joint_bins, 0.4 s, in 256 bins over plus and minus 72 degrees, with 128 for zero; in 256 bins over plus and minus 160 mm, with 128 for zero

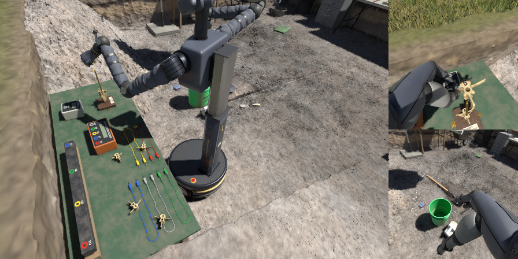R joints 49 119 -48 136 61 -73 127, 368 -520 1154, 45 4 -89, 9 -100 1, 96, tips 15 -12 123, 21 106 124, 4 106 125, -13 107 122, -28 104 102. L joints 50 19 -17 88 -1 -97 78, 701 298 1106, 44 -21 -87, -45 -89 -1, 0, tips 16 -40 123, 17 -56 124, 7 -45 63, -10 -43 56, -22 -42 51. Torso joints 760. Base. Camera -549 973 1831, 37 -59 -72, -83 -56 4

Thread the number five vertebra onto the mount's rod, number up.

128 128 128 128 128 128 128 255 128 128 128 128 128 128 128 128 128 128 128 128 128 128 128 131 130 130 120 127 132 128 0 128 128 128 128 128 128 128 128 128 128 128 128 128 128 128 128 128 128 128
